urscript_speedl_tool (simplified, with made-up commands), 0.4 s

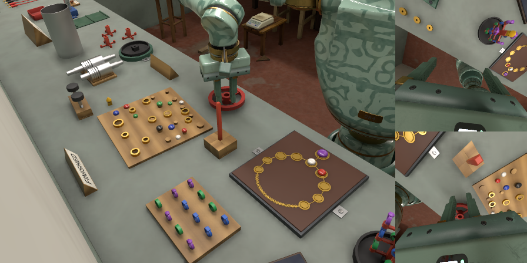R 30 489 674, 0 100 -1, -98 0 -20, 25. L 437 363 289, 0 100 0, -82 0 57, 110. Base. Camera 1450, -6 66 75, 100 8 0

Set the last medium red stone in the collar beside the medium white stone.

right: speedl(in_tool([-0.159, 0.189, 0.005, 0.01, 0.00, -0.04]), a=5)
right: rq_move(198)
left: speedl(in_tool([0.000, 0.000, 0.000, 0.00, 0.00, 0.00]), a=5)
left: rq_move(0)
set_base([0.000, 0.000, 0.000])
